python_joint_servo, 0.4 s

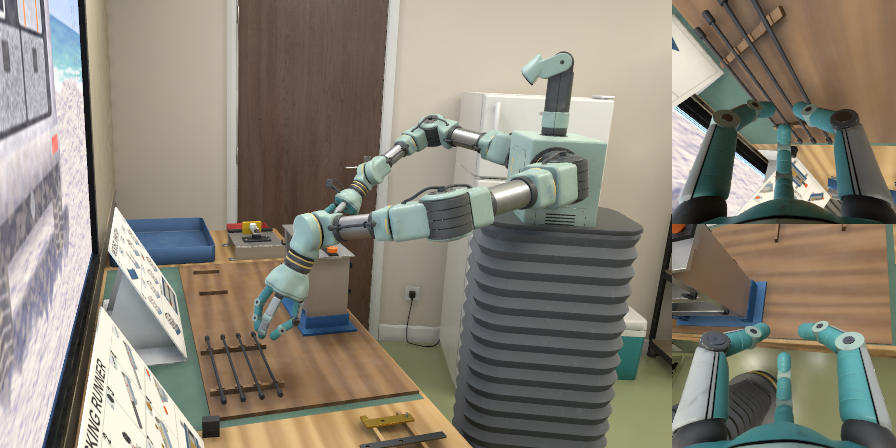R joints 104 48 -131 96 108 -16 136, 622 -216 164, 50 50 -71, 6 -84 -54, 38, tips 0 -27 146, 23 14 146, -24 14 146. L joints 81 45 -96 67 88 -70 73, 672 423 95, 38 17 -91, -83 -37 -42, 24, tips 0 20 147, 17 -10 146, -17 -10 146. Torso joints 452. Base. Camera 418 1550 611, 10 -97 -23, -99 -11 4
right.servo_j([1.823, 0.839, -2.288, 1.673, 1.885, -0.286, 2.380])
right.gripper.move(0.038)
right.move_thumb(0.000, -0.027, 0.146)
right.move_index(0.023, 0.014, 0.146)
right.move_middle(-0.024, 0.014, 0.146)
left.servo_j([1.411, 0.791, -1.670, 1.163, 1.535, -1.228, 1.272])
left.gripper.move(0.024)
left.move_thumb(0.000, 0.020, 0.147)
left.move_index(0.017, -0.010, 0.146)
left.move_middle(-0.017, -0.010, 0.146)
torso.move(0.452)
base.move(0.000, 0.000, 0.000)

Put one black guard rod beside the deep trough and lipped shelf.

right.servo_j([1.821, 0.839, -2.285, 1.672, 1.888, -0.287, 2.377])
right.move_thumb(0.000, -0.026, 0.146)
right.move_middle(-0.024, 0.015, 0.146)
left.servo_j([1.404, 0.787, -1.672, 1.163, 1.518, -1.216, 1.297])
left.gripper.move(0.025)
left.move_thumb(0.000, 0.021, 0.147)
left.move_index(0.018, -0.010, 0.147)
left.move_middle(-0.018, -0.010, 0.147)
base.move(0.000, 0.000, -0.001)
